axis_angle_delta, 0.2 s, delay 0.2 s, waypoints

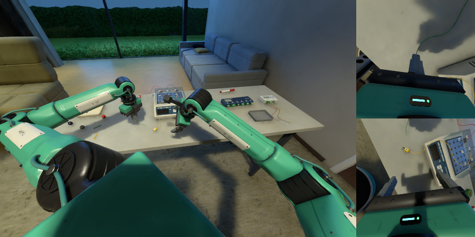R 417 361 123, 6 61 -79, 71 53 47, 110. L 316 577 51, -1 0 -100, 97 24 -1, 0. Camera 115 60 514, 54 50 -67, 68 -74 0

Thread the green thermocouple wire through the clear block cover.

right position: 0.0 0.0 0.0; rotation: 0.66 0.64 -0.38 0.5
left position: 1.0 0.3 2.2; rotation: 0.12 -0.21 -0.97 0.6
